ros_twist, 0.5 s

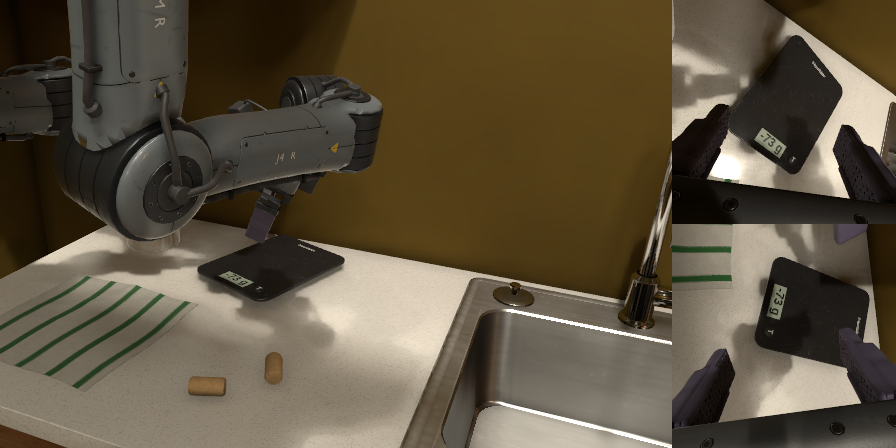R 457 -115 176, 32 45 -83, 92 7 39, 94. L 518 44 167, 54 -31 -78, 13 -89 44, 94. Camera -327 -505 506, 87 32 -37, 36 -93 4

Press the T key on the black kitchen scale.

right_twist: {linear: {x: 0.000, y: 0.000, z: 0.000}, angular: {x: 0.00, y: 0.00, z: 0.00}}
right_gripper: {position: 0.094}
left_twist: {linear: {x: -0.003, y: 0.002, z: 0.003}, angular: {x: 0.00, y: 0.00, z: 0.00}}
left_gripper: {position: 0.094}
